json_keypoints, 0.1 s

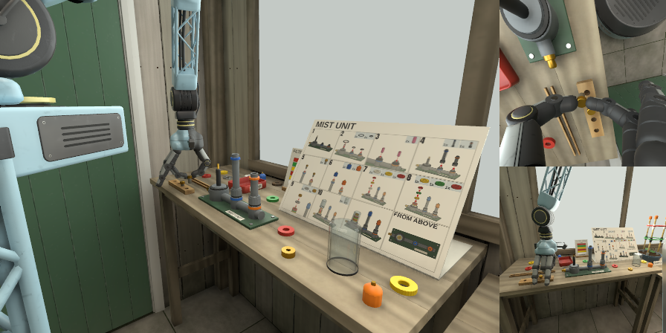R 617 19 58, 0 0 -100, -59 81 0, 12, tips 0 -20 158, 30 105 172, 0 15 160, -30 97 175. Camera -216 -461 312, 93 28 -23, 28 -96 -1
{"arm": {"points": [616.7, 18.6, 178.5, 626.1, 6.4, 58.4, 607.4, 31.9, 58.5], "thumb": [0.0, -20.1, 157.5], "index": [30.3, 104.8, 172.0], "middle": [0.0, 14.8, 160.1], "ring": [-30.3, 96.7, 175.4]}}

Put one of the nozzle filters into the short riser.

{"arm": {"points": [620.3, -20.6, 213.3, 626.0, -27.8, 93.2, 614.2, -11.7, 93.4], "thumb": [0.0, -16.7, 155.6], "index": [30.3, 102.7, 172.8], "middle": [0.0, 6.9, 156.6], "ring": [-30.3, 94.2, 176.3]}}
